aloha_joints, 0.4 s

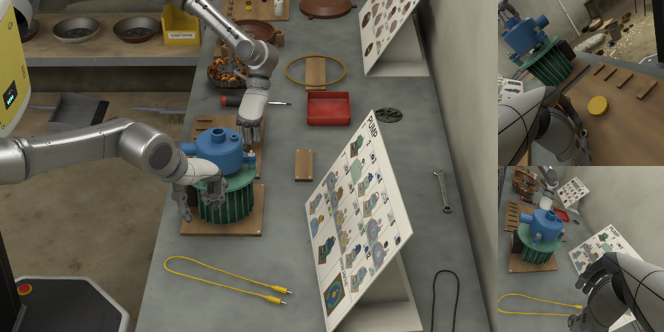R joints 78 91 -84 123 92 -37 4, 582 -327 228, 1 0 -100, 70 71 0, 44, tips 14 21 134, 25 80 135, 6 81 135, -11 43 71. L joints 66 52 -82 81 123 -55 -77, 635 218 6, 0 0 -100, 20 98 0, 9, tips 17 -33 122, 18 -70 124, 7 -47 80, -11 -43 71. Torso joints 723. Base. Camera 798 -1569 1246, -7 80 -59, 100 6 -4
[1.157, 0.909, -1.425, 1.408, 2.146, -0.963, -1.351, 0.09, 0.017, -0.033, 0.122, 0.018, -0.070, 0.124, 0.007, -0.047, 0.080, -0.011, -0.043, 0.071, 1.355, 1.589, -1.473, 2.154, 1.606, -0.639, 0.072, 0.42, 0.014, 0.021, 0.134, 0.025, 0.080, 0.135, 0.006, 0.081, 0.135, -0.011, 0.043, 0.071, 0.723, 0.000, 0.000, 0.000]

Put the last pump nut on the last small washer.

[1.158, 0.909, -1.426, 1.409, 2.145, -0.962, -1.350, 0.01, 0.018, -0.039, 0.122, 0.019, -0.064, 0.124, 0.007, -0.047, 0.080, -0.011, -0.043, 0.070, 1.355, 1.589, -1.473, 2.154, 1.607, -0.638, 0.072, 0.42, 0.014, 0.021, 0.134, 0.025, 0.080, 0.135, 0.006, 0.081, 0.135, -0.011, 0.043, 0.071, 0.723, 0.000, 0.000, 0.000]
